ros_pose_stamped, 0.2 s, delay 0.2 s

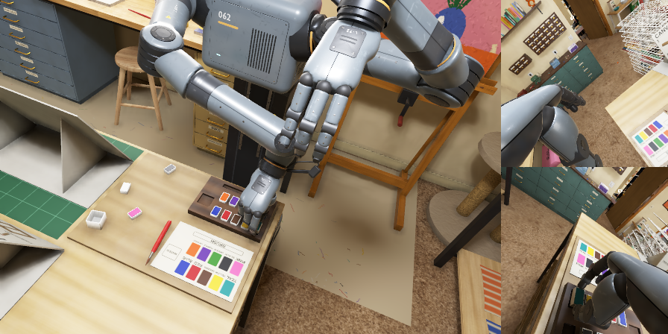R 443 220 49, 0 1 -100, 99 -16 -1, 13, tips 16 26 123, 25 67 125, 6 44 66, -13 42 59. L 538 279 454, 0 0 -100, -100 0 0, 96, tips 17 13 122, 29 -106 123, 6 -107 125, -18 -107 121. Camera 949 338 742, -68 -21 -70, -42 90 14
right_pose: {position: {x: 0.4426, y: 0.2197, z: 0.0494}, orientation: {x: -0.761, y: -0.649, z: -0.001, w: 0.004}}
right_gripper: {position: 0.0129}
right_thumb: {thumb_x: 0.0158, thumb_y: 0.0257, thumb_z: 0.1233}
right_index: {index_x: 0.0253, index_y: 0.0666, index_z: 0.1251}
right_middle: {middle_x: 0.0056, middle_y: 0.0437, middle_z: 0.0661}
right_ring: {ring_x: -0.0134, ring_y: 0.0415, ring_z: 0.0588}
left_pose: {position: {x: 0.5383, y: 0.2794, z: 0.4538}, orientation: {x: 0.707, y: -0.707, z: 0.000, w: 0.001}}
left_gripper: {position: 0.0960}
left_thumb: {thumb_x: 0.0169, thumb_y: 0.0127, thumb_z: 0.1219}
left_index: {index_x: 0.0291, index_y: -0.1060, index_z: 0.1235}
left_middle: {middle_x: 0.0056, middle_y: -0.1069, middle_z: 0.1246}
left_ring: {ring_x: -0.0180, ring_y: -0.1070, ring_z: 0.1210}

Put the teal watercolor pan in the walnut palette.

right_pose: {position: {x: 0.4432, y: 0.2194, z: 0.0425}, orientation: {x: -0.768, y: -0.641, z: -0.005, w: 0.003}}
right_gripper: {position: 0.0000}
right_thumb: {thumb_x: 0.0173, thumb_y: 0.0332, thumb_z: 0.1217}
right_index: {index_x: 0.0243, index_y: 0.0589, index_z: 0.1232}
right_middle: {middle_x: 0.0056, middle_y: 0.0447, middle_z: 0.0651}
right_ring: {ring_x: -0.0134, ring_y: 0.0425, ring_z: 0.0578}
left_pose: {position: {x: 0.5382, y: 0.2796, z: 0.4538}, orientation: {x: 0.707, y: -0.707, z: 0.000, w: 0.001}}
